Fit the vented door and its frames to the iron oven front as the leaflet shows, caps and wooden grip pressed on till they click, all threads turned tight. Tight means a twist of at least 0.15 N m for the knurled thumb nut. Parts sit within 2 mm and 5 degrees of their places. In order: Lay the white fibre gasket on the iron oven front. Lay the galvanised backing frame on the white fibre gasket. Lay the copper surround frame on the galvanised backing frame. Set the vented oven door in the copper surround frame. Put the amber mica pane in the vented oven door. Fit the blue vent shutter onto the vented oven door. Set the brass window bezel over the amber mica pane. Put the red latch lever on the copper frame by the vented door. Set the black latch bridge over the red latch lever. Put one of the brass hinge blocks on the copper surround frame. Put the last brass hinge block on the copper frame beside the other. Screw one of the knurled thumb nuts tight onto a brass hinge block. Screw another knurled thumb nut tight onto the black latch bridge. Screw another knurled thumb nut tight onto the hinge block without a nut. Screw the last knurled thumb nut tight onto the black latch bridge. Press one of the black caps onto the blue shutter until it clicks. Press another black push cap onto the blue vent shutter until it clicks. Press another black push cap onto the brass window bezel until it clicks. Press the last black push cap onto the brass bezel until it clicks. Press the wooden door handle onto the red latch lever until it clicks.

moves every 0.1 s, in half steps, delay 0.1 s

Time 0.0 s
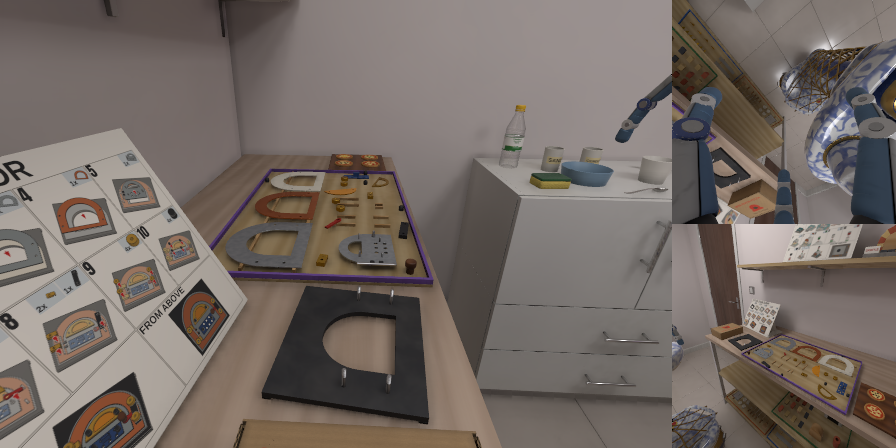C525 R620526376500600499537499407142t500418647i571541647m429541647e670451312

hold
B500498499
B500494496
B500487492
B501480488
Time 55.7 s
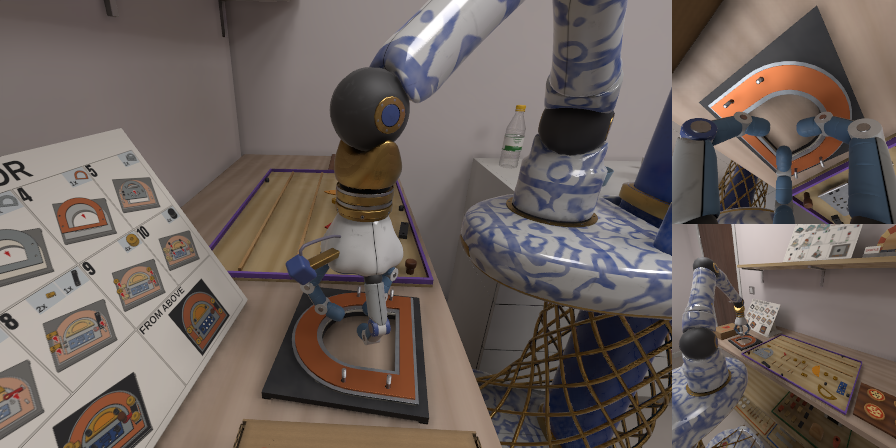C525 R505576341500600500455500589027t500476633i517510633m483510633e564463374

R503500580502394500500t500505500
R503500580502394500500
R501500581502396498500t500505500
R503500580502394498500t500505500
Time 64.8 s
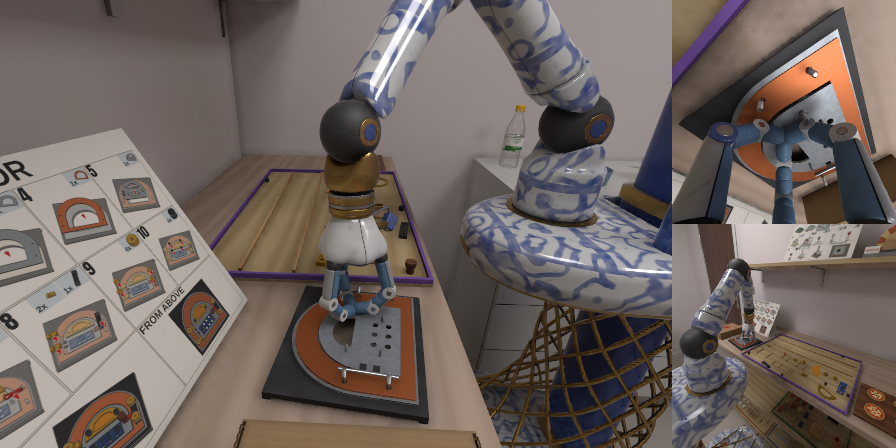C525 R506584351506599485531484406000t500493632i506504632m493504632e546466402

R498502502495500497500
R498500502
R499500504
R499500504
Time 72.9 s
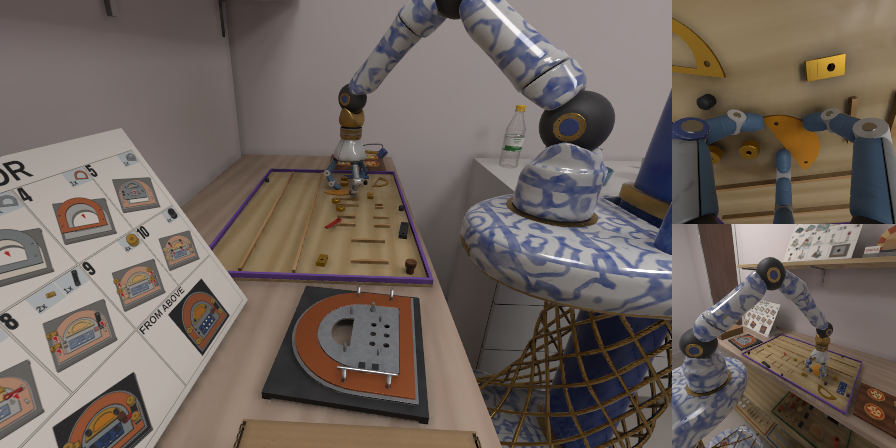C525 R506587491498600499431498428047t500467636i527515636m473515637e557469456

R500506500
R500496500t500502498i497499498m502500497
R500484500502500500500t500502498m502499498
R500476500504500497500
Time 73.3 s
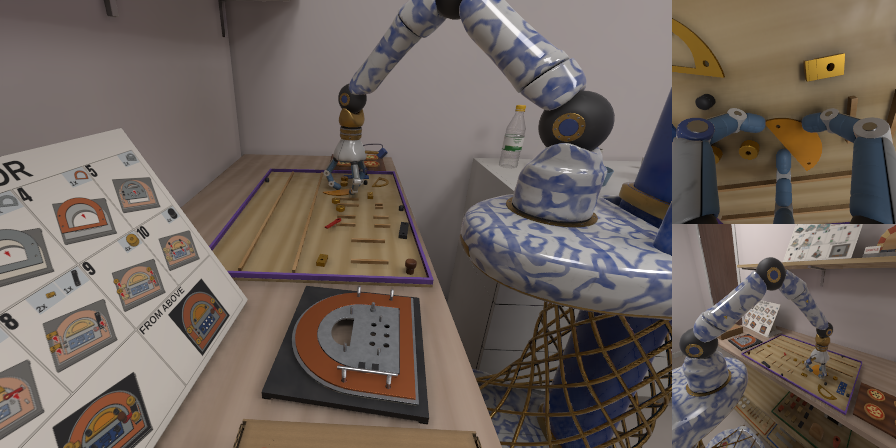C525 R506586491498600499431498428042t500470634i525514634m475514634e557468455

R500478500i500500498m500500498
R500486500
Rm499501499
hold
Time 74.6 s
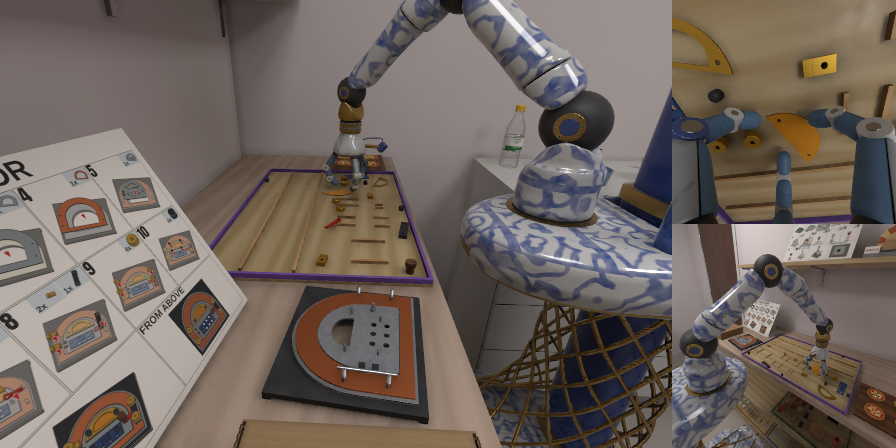C525 R506583491499600500431499428058t500464638i532518639m468519639e558467454

Rt500499501
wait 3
R500498500
hold
R500498500
R500496500
R500488500
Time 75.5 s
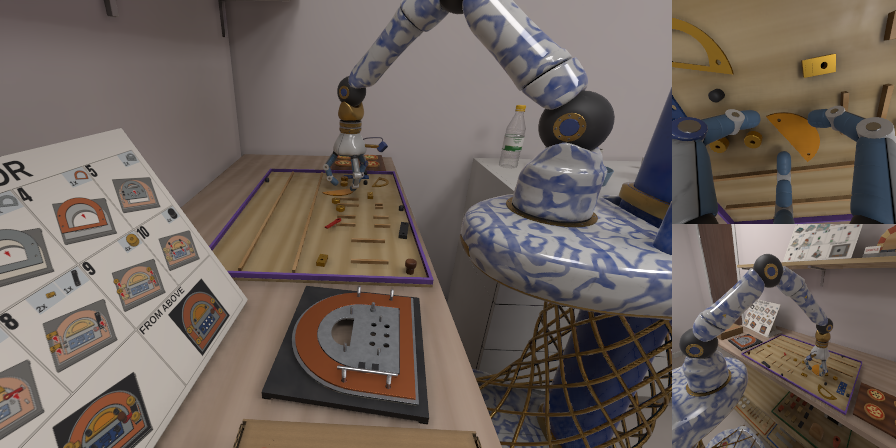C525 R506583491499600500431499428059t500463639i533518639m468519639e558467453

R500478500
R500474500
R502474500500500498500
R502480500
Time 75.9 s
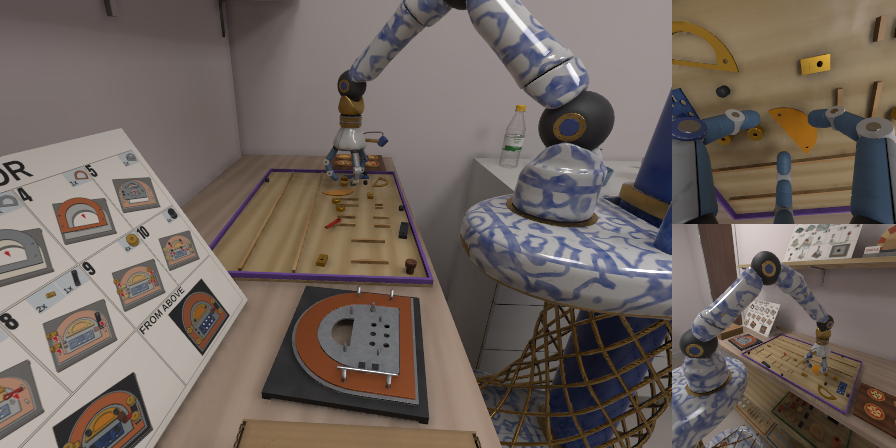C525 R506578491500600500431500428059t500463639i533518639m468519639e559464452

R500490500
hold
hold
R498496498500512500500t500501499i499500499m501500499
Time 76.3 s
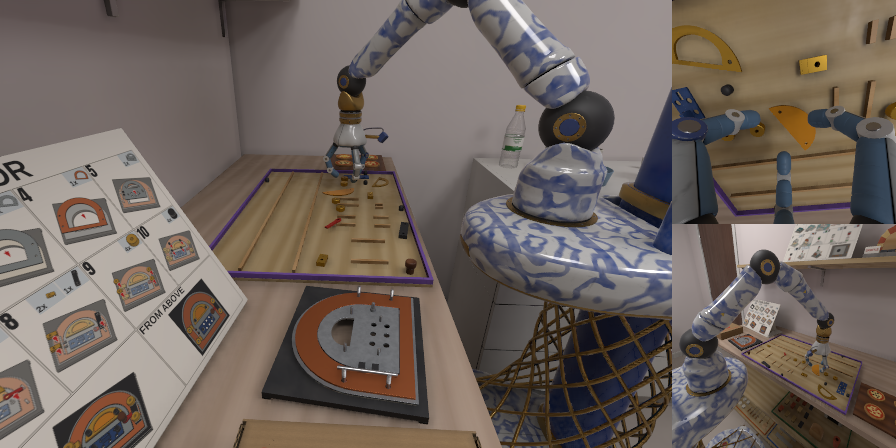C525 R506577491500600500431500428059t500463639i533518639m468519639e560464452

R495490495500526502500t500502499i497499499m503499499
R492490489500544502500t500508497i490495497m509495497
R490496485498558500500t500502499i497498499m502498499
R488500484498570500500t500506498i492495497m508495497
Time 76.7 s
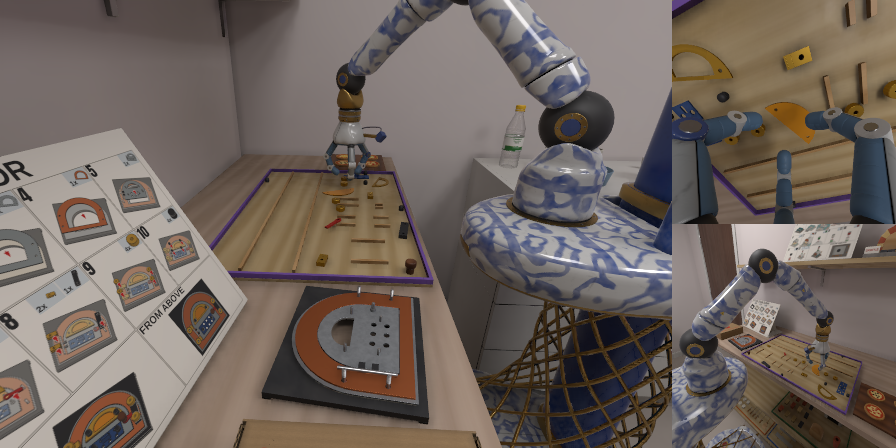C525 R505575489500600499413500450046t500468637i526516637m473516637e558463449

R488504484498578500500t500509496i488493494m512493494
R490512483498572500500t500498501i503501500m498501500
R490522487498558500500t500493501i508505501m492505501
R493528493500534500500i511506503
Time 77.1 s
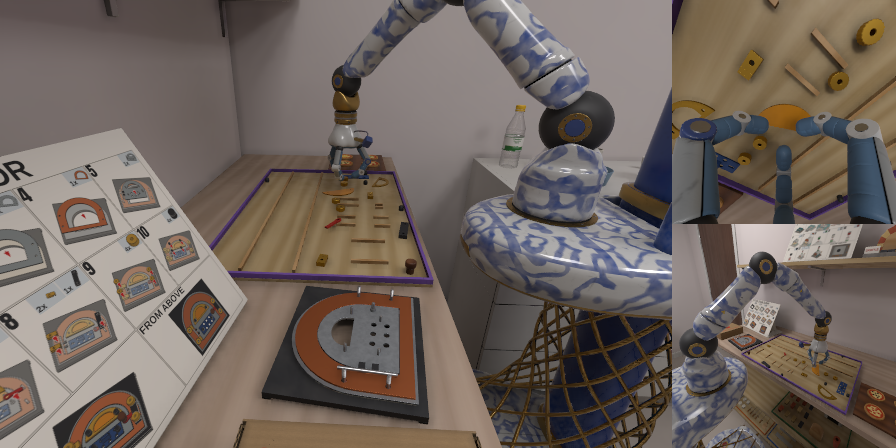C525 R502578486500600498400500498043t500468637i525514636m475514636e554465445

R497528496500514500500
R500518500t500500499
hold
hold
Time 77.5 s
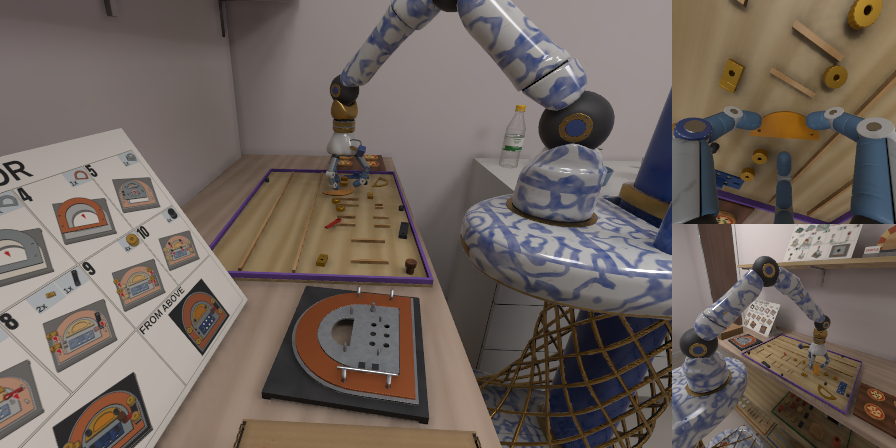C525 R502582486500600498400500505054t500466636i530517637m469518636e552467446

Rt500499501
R500502500
R500514500
R500526500498498500500
R500528500
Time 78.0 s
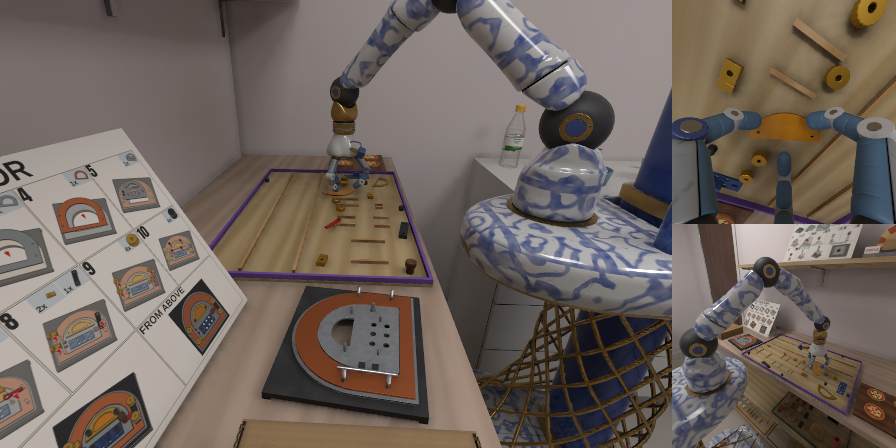C525 R502584486500600498400500504055t500465637i530517637m469518636e551468447

R500520500
R500510498
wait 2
R500504500t500501499i499500499m502499499
R498506500t500504498i496498498m505497498
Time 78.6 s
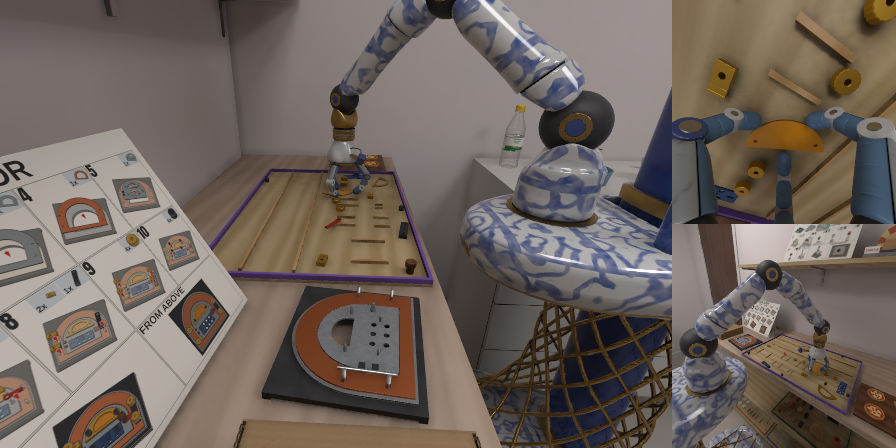C525 R502587486500600498400500504054t500465637i530517637m469518636e550470448

R498508500t500505498i494497498m506496498
R498508500
hold
Rt500502498i497498497m503499497
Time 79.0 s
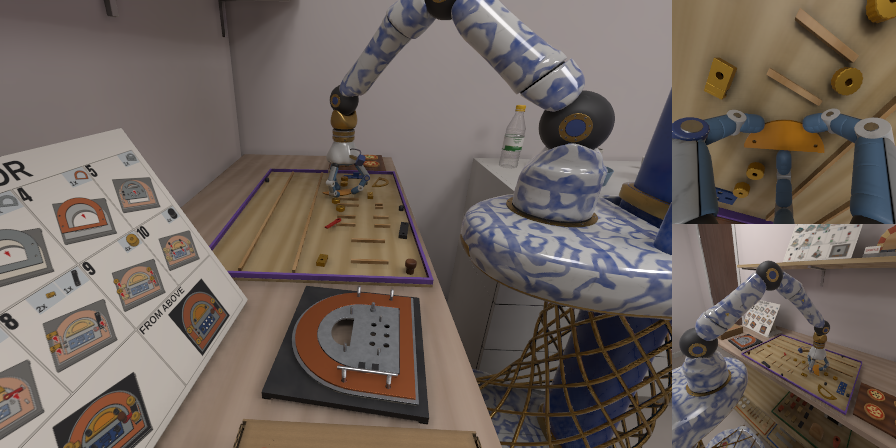C525 R502588486500600498400500504044t500469634i526515635m474514634e550470448

Rt500502498m503499497
hold
hold
R502500498
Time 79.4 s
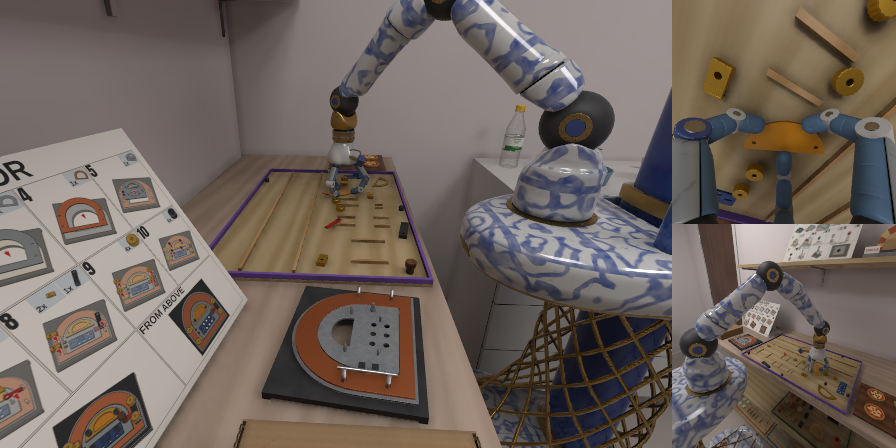C525 R502588486500600498400500504044t500469633i526514633m474515632e550470448

R502492498i498501499
R500482498502500500500i498501500m503497499
R500474500504500501500
R500476500
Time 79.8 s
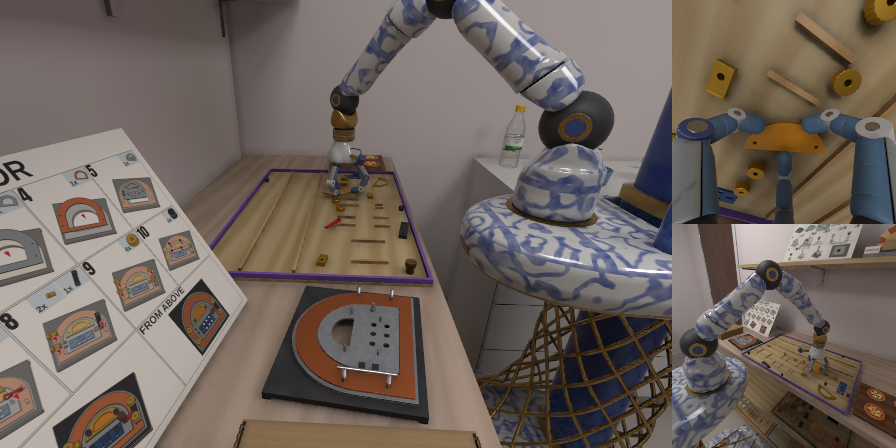C525 R502586485500600499400500504044t500470633i526515633m474515633e551468446

Ri497500499
R500494502
R500498500
hold
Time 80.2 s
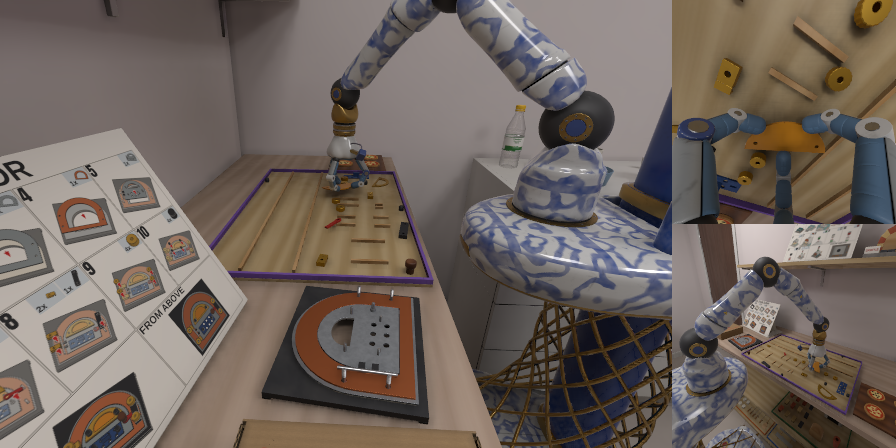C525 R502583486499600499400499504044t500470633i526515633m473515633e552467446

R500496500
R501480496502502500500
R502462484502508500500
R500460445500522500500
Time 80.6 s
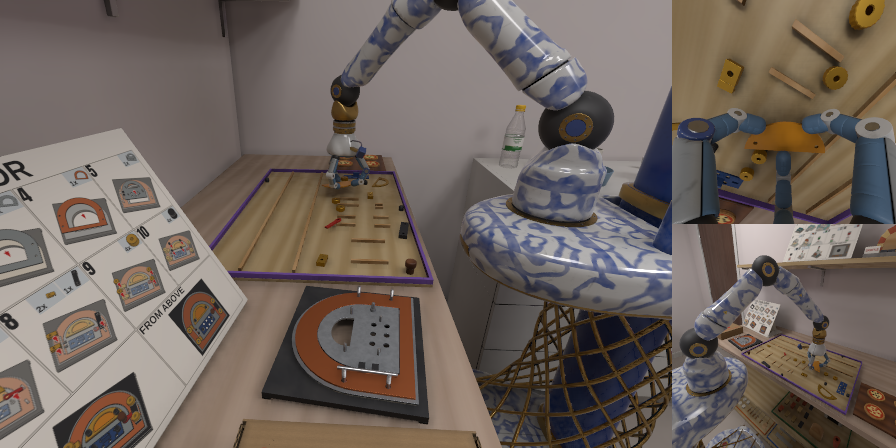C525 R502579484499600500400499506044t500470633i526515633m473514633e553465444

R499472407498538498500
R499488377500550498500
R499498363500558498500
R498500357500560500500
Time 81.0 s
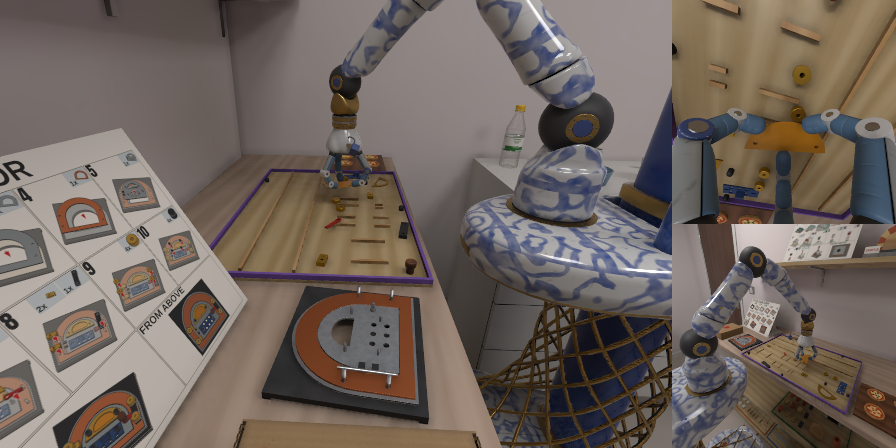C525 R502576461501600501408500538044t500470633i526515633m473514633e555458429

R498500357498560500500
R498502357498560498500
R498502357500562498500i497501499
R496502359500562498500
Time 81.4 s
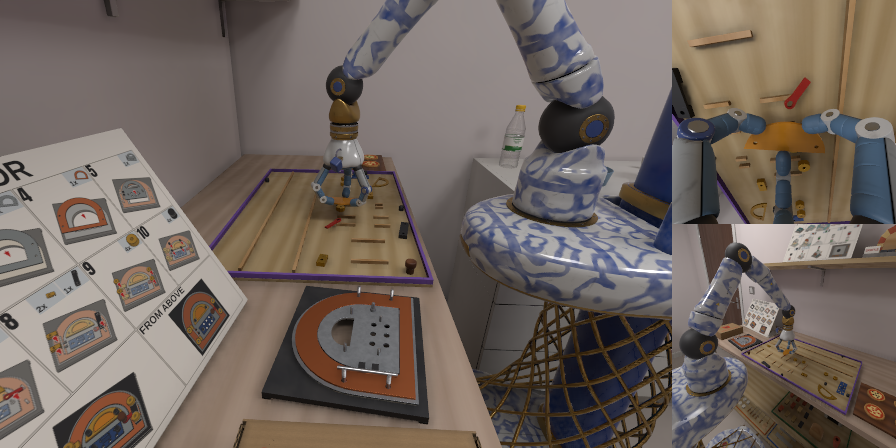C525 R502576432502600501432501574044t500470633i526515633m473514633e557455412

R496500359500560498500e509502418
R496500357500560498500i497500499m504499498
R496500357500562498500
R498500359500562500500m505499498
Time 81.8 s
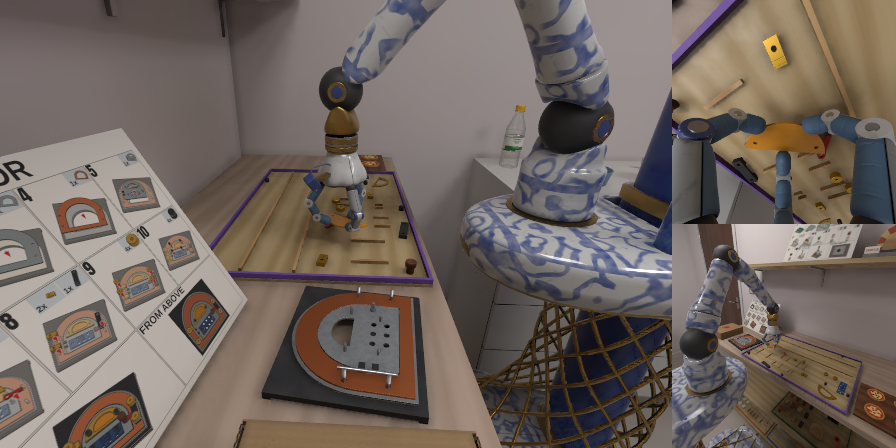C525 R501576402504600501470500595044t500470632i526515633m473515633e559457395

R498500361502560500500
R496500359502562500500
R497502361502562498500
R497500363502562498500
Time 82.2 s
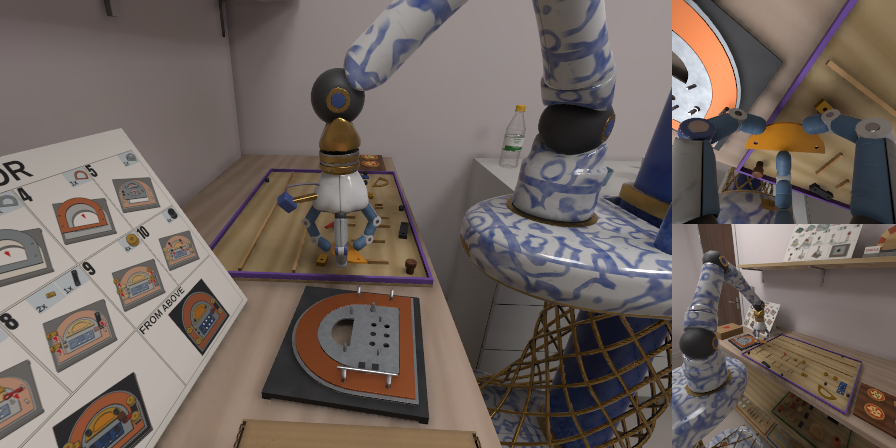C525 R501576373505600502513498599044t500470632i526515633m473515633e561462379

R497500367502558500500
R497502379502552500500
R498506399500546500500
R498512432500532500500
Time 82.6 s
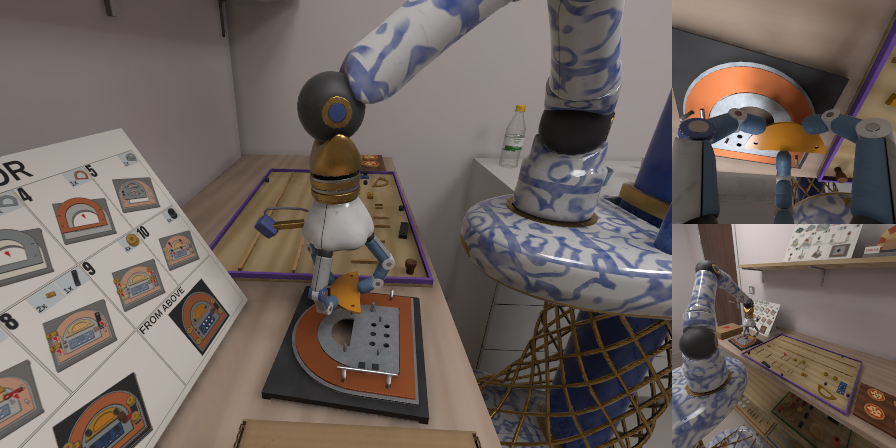C525 R500577348507600502549495587044t500470632i526515633m473515633e563470366

R501518462500518500500
R500514486i496500499
hold
hold
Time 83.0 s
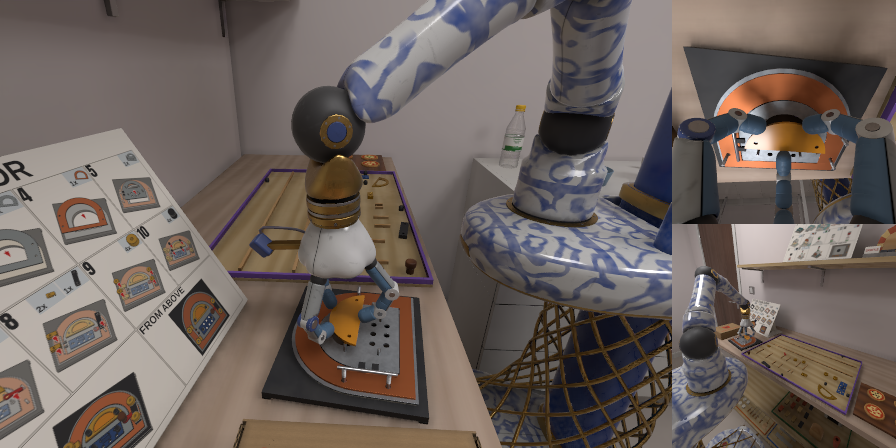C525 R500580343507600502556495583044t500470632i526515633m473515633e563473363

R500500500
hold
R498500500498500502500m505498498
R496498499
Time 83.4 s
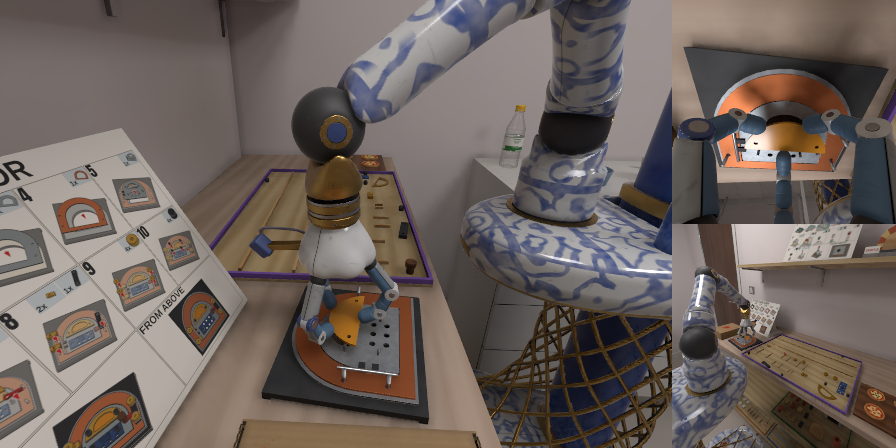C525 R500580342507600501556495583044t500470632i526515633m473515633e563473363

R494500499500498502500
R494502499500498502500
R496506499
R500506500
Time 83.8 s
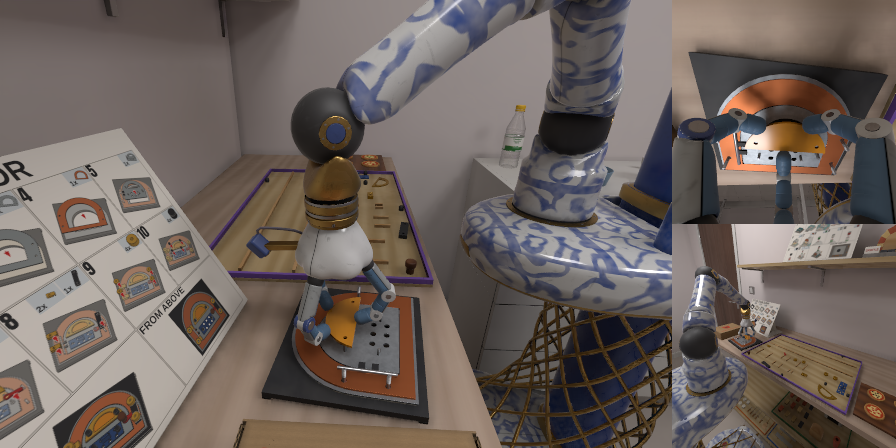C525 R499580342505600501555496583044t500470632i526515633m473515633e562473363

R500508500
R500506500
R500506500
R500506500
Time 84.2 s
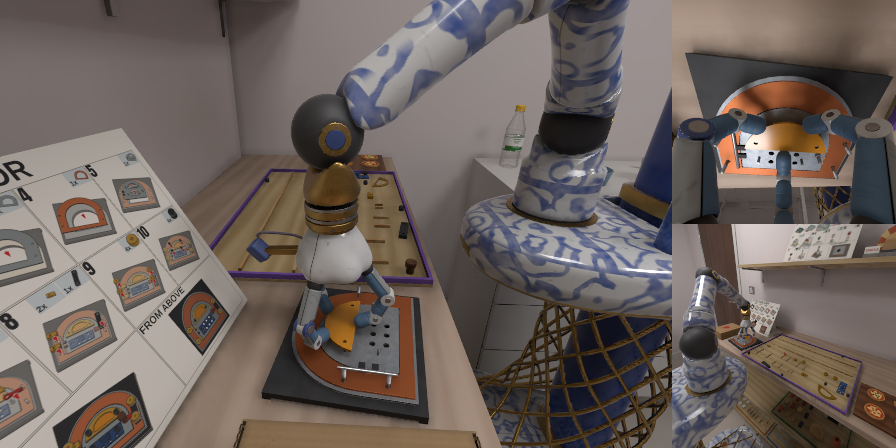C525 R499582342505600501555496583044t500470632i526515633m473515633e562474362

hold
hold
hold
R500502502
R500508500m506499498
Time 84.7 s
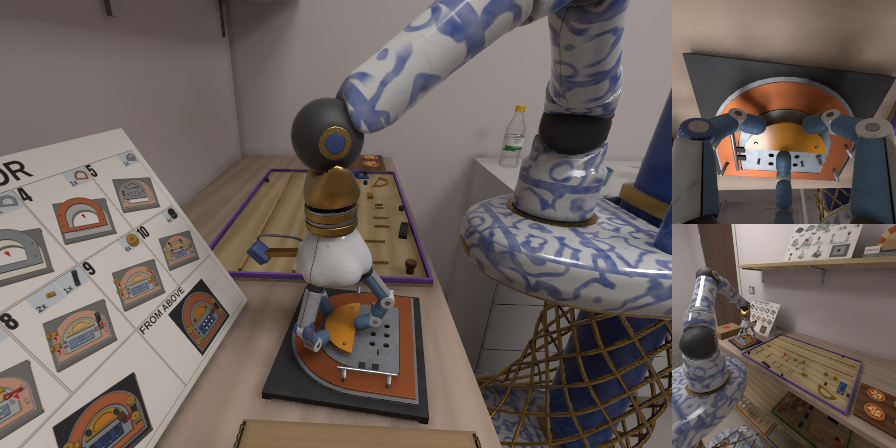C525 R499583342505600501555496583044t500470632i526515633m473515633e562474362

R500510500
R500508500
Ri497498498m503498498
hold
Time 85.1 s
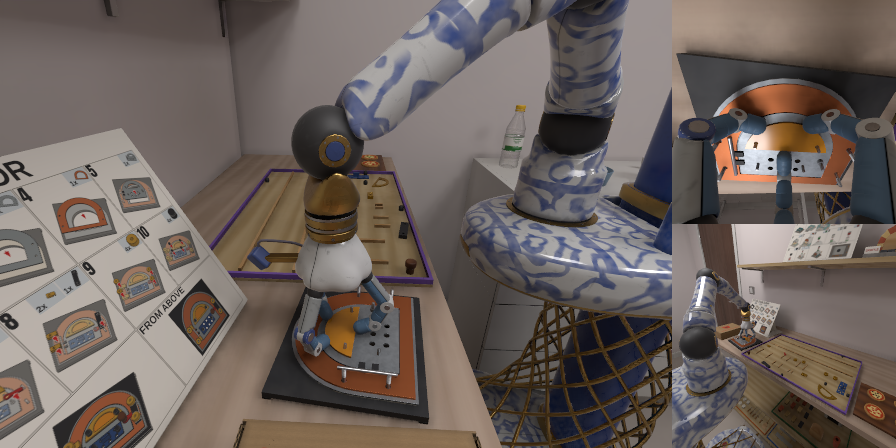C525 R499584342505600501555496583044t500471632i526515634m474515633e561475362

R500500500
Ri497499499
Ri498500499m503499499
Ri499500500m501500500
Rt500499500i501500500m499500500
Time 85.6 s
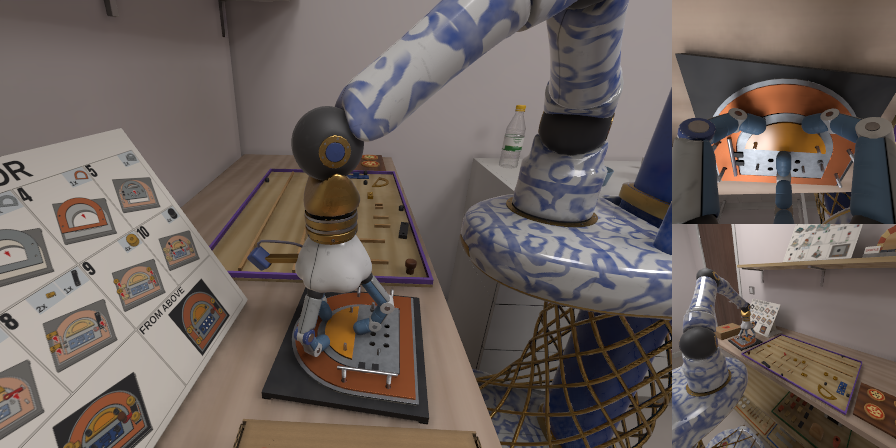C525 R499585342505600501555496583044t500470632i526514633m474515633e561475362

Rt500498500i501501500m499501500
Rt500497500i502501500m498501501
Rt500496501i503502502m497502502
hold
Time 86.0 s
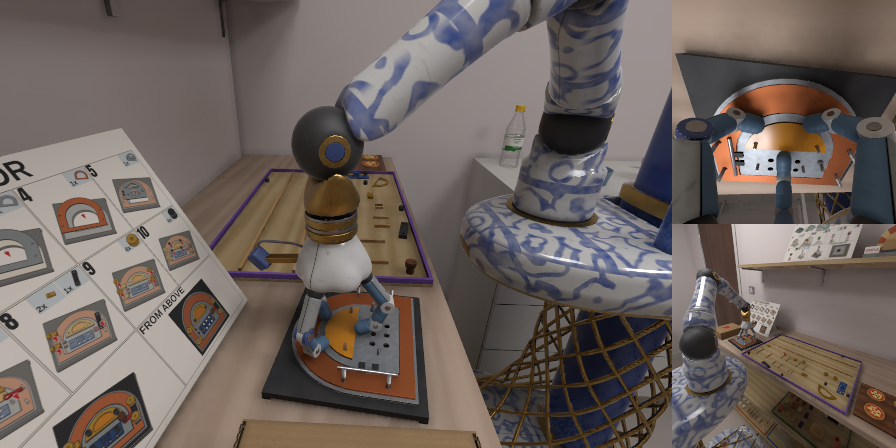C525 R499584342505600501555496583048t500468633i528515633m472516634e561475362

Rt500499502i502502502
hold
Rt500500501
R500500502t500499501
R500494502i502502501
R500486502i502502501
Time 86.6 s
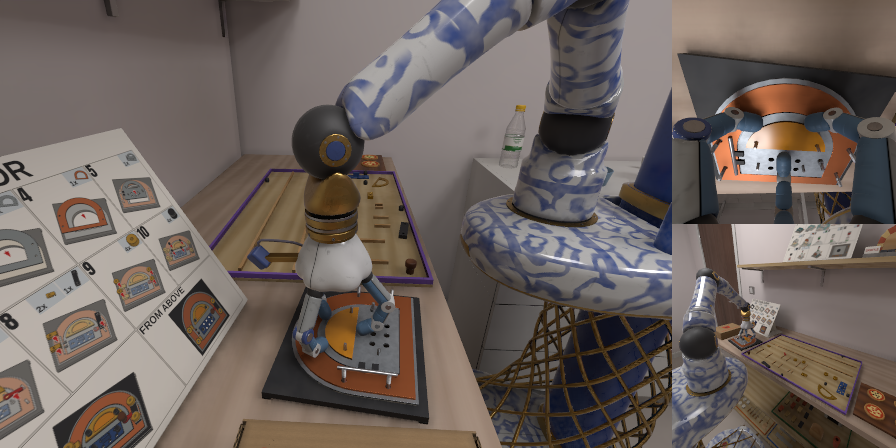C525 R499584342505600501555497583051t500466634i529517635m470517635e561475362

R502478500501500504500i501501500
R502474500499500506500i500499500
R502476500499500506500i499499500
R500482502499500506500
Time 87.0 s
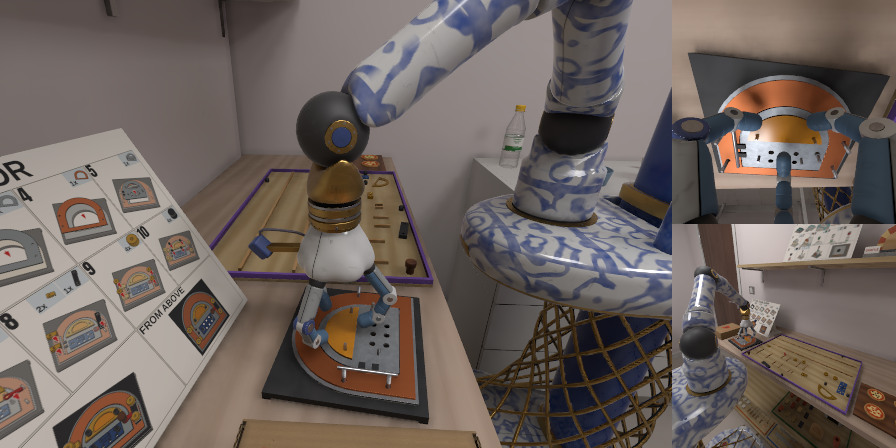C525 R499579342502600500555498583053t500466635i530517635m470517635e564471363

R500490500
hold
hold
hold
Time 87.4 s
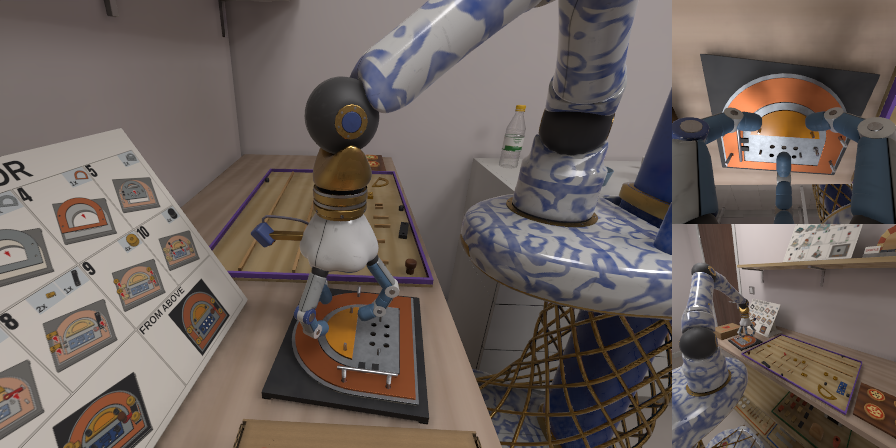C525 R499578342500600500555500583052t500466635i529517635m470517635e565470363

R503494520500498500500t500506497i495498497m505497498
R504488542500496500500t500512497i491495497m510494498
R506488572500494500500t500511498i490494498m510494498
R509494596500492500500i491495499m509495499
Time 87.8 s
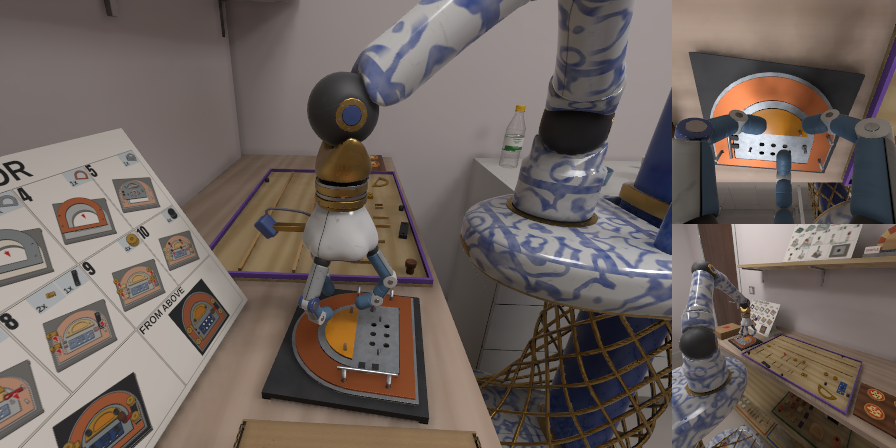C525 R500576350500600500553500585034t500475632i522513633m478512633e566466367

R511498618500490500500t500503500i496497500
R513500632500488500500t500506500i496497500m504498500
R513500635500488498500t500504500i496498500m503498500
R513500635500488498500t500503500
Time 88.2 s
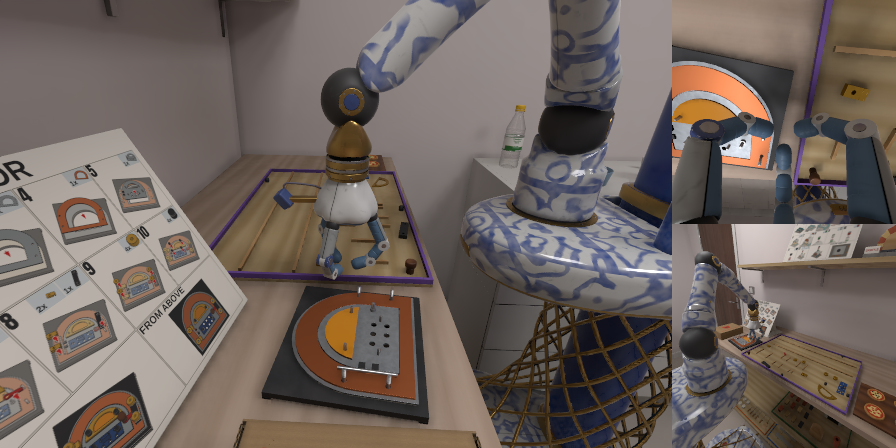C525 R502576376500600499546501589022t500481633i517509633m484509633e565459380

R511500636502488500500t500500499i497499498m503498498
R513500635502488500500t500506496i490494493m510494493
R513500635502490500500t500501499i498499499m502499499
R511500638500490500500t500505498i493496497m506497497
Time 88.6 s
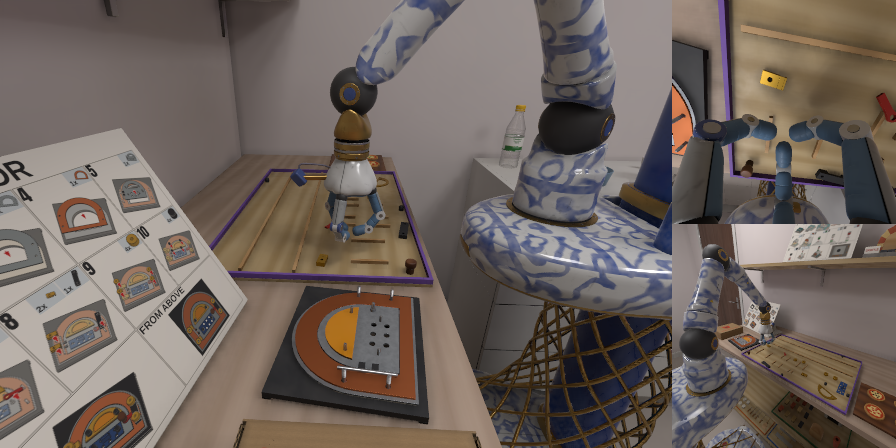C525 R504576404500600499539501592009t500485630i510506629m490505629e562455393

R511500638500488500500t500498503i505503504m495503504
R511500636502488500500
R513500635502488500500
R513498634502488500500
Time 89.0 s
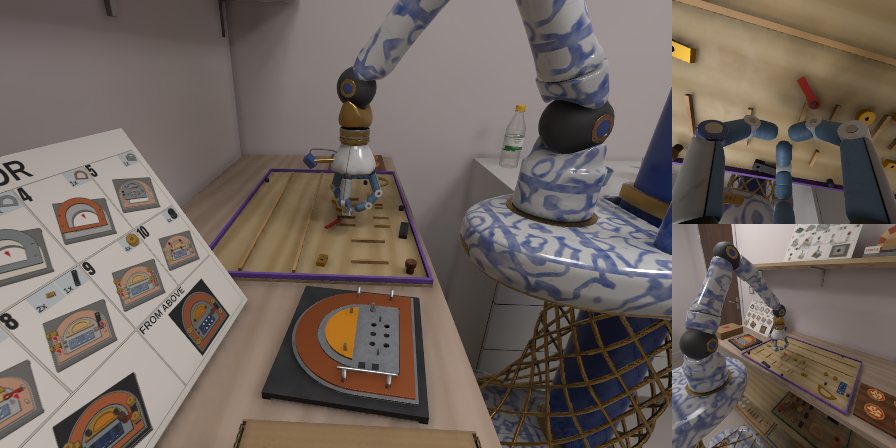C525 R507576433500600499531501595016t500483633i514508632m486508632e559454407

R511498638502488500500
R511498638502488500500
R511500636500488500500
R511500636500488500500
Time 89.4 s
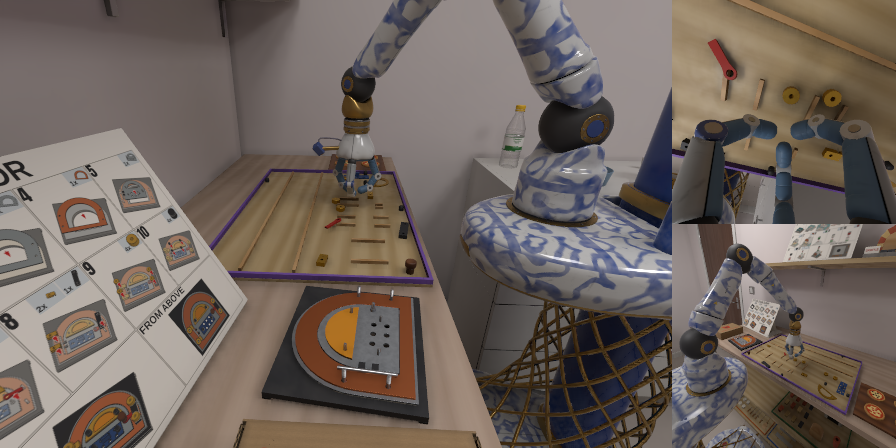C525 R509576461500600498522502597018t500483633i514508633m485508632e554457421

R511498636502490500500
R511498638502490500500
R511498638502488500500
R513498635502488500500
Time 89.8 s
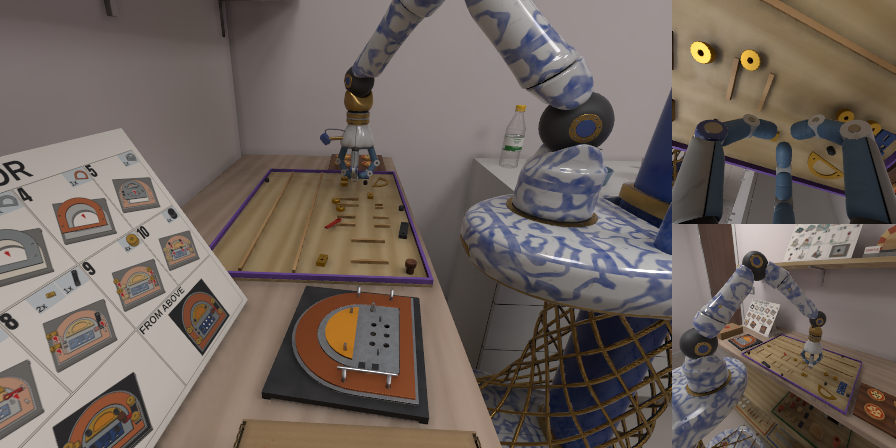C525 R511576490500600498514502599018t500483633i514508633m485508632e550464437

R513498634502488502500
R513500632502490502500
R511506618502492500500
R508514596502492500500
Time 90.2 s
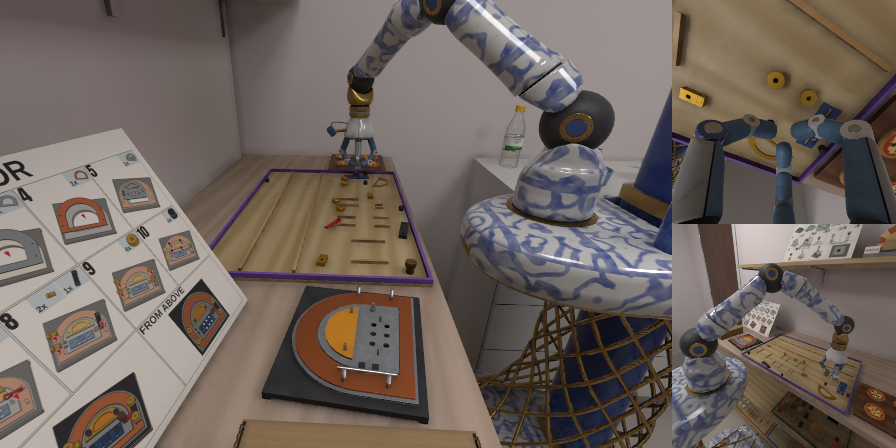C525 R514576516500600498507502600018t500483633i514508633m485508632e549475454

R504524560
R502528528
R499520508
hold
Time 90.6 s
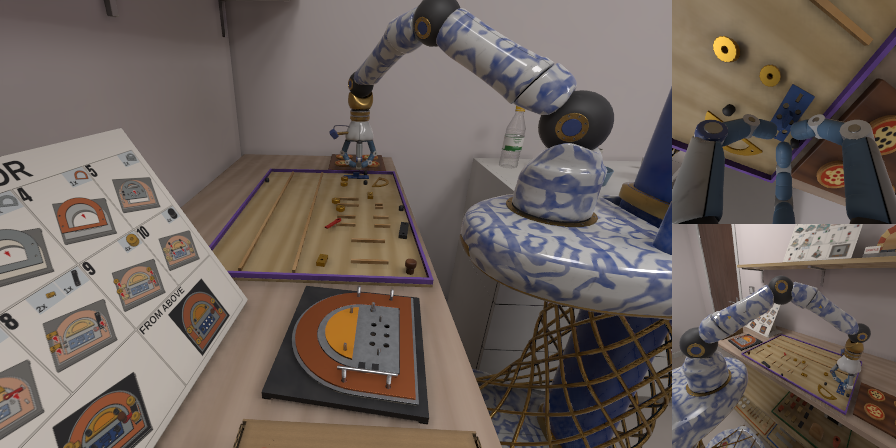C525 R514581525500600498504502600018t500483633i514508633m485508632e549481460

hold
hold
hold
R494506499502496500500
R490512499504496501500
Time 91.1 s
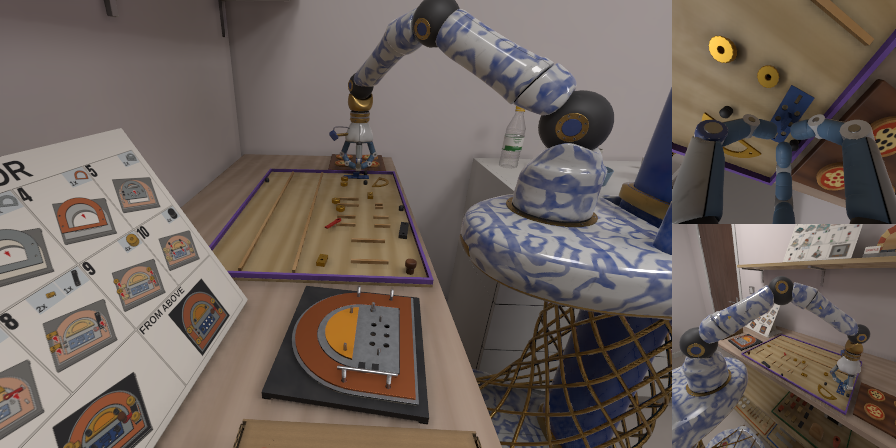C525 R514581525500600499504501600018t500483633i514508633m485508632e548482460

R490518499e489510495
R496522501e490514499
R498520500500498500500
R500516502
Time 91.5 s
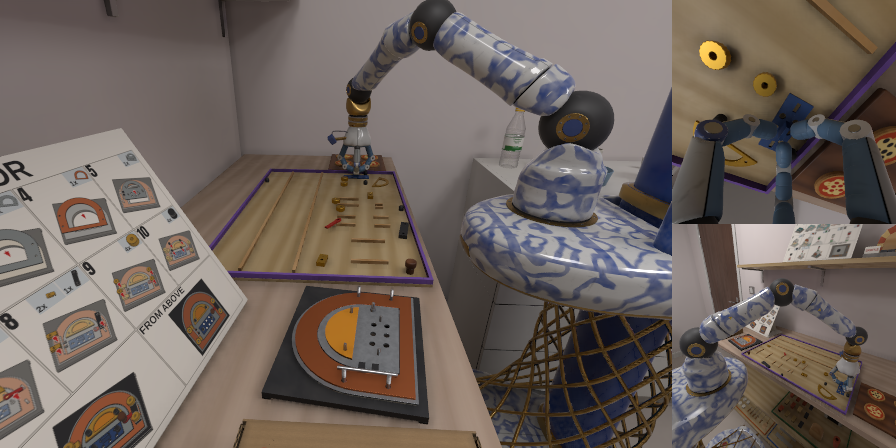C525 R512585525499600500503500600018t500483633i514508633m485508632e547484460

R500508500
hold
hold
Rt500504500i498499500m502499500
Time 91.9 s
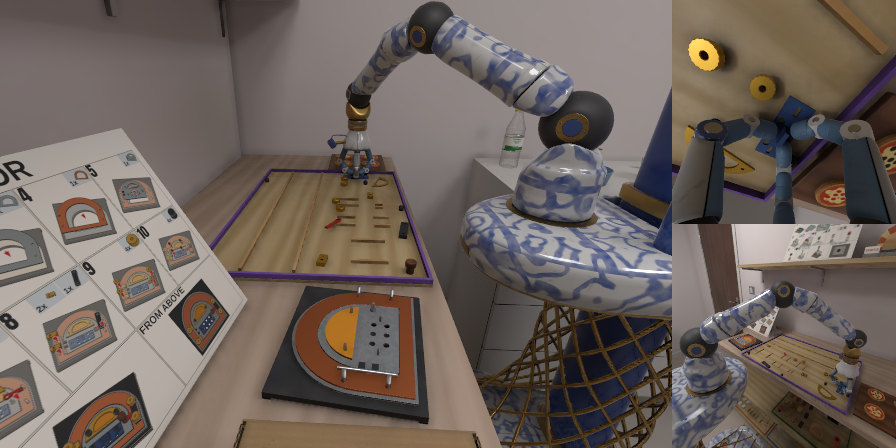C525 R512587525499600500502500600018t500483633i514508633m485508632e546485460

Rt500506500i496497500m504498500
hold
Rt500505500i496497500m504498500
Rt500500499i499500500m504497500
